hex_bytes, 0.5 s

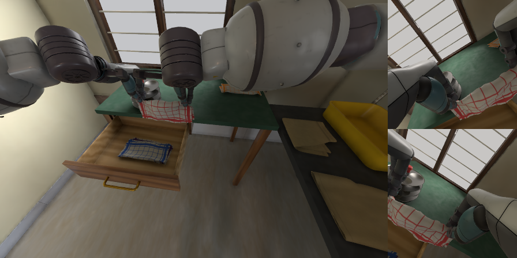R -33 281 430, -1 98 21, 12 -20 97, 0, tips 20 47 154, 29 63 155, 6 60 154. L -214 282 457, 7 98 21, -13 22 -97, 0, tips 17 -48 154, 28 -61 154, 6 -63 154. Base. Head 7 46. Camera 1237, 0 72 70, 100 0 0

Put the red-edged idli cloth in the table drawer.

BF776E9147237ED81AFFF8008008008008008008008008003F78828C28D781882FFFF800800800800800800800800800800800800800800
